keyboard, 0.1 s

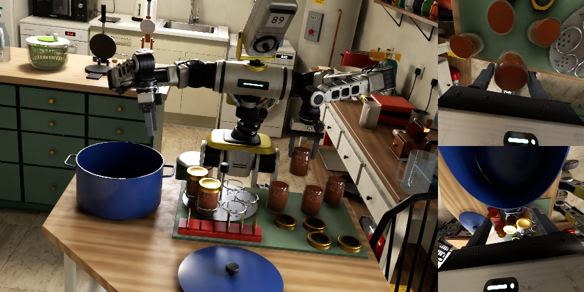R -147 566 1404, 21 96 -18, -1 19 98, 86. L 359 634 1493, 0 100 0, -100 0 1, 67. Base. Camera 817, 5 39 92, 99 -12 0

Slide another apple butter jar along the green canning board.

L> a2 f16 w1 x8
